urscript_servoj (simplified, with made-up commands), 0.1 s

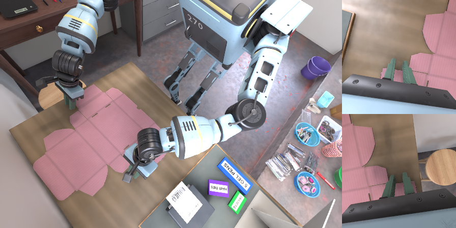R joints 117 12 -112 46 -89 53 34, 740 -153 784, 37 2 -93, 8 -100 1, 20. L joints 104 27 -81 60 63 -67 39, 719 246 784, 37 3 -93, 6 -100 -1, 20. Torso joints 368. Base. Camera 741 332 1448, -40 -23 -89, -71 69 15
right: servoj([2.0335, 0.2036, -1.9538, 0.8045, -1.5587, 0.9306, 0.6008])
right: rq_move(208)
left: servoj([1.8091, 0.4774, -1.4163, 1.0501, 1.0973, -1.1714, 0.6831])
left: rq_move(209)
set_torso([0.368])
set_base([0.000, 0.000, 0.0000])

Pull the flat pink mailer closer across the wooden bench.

right: servoj([2.0224, 0.2106, -1.9614, 0.8172, -1.5723, 0.9135, 0.6148])
left: servoj([1.7932, 0.4742, -1.4180, 1.0497, 1.0844, -1.1567, 0.6920])
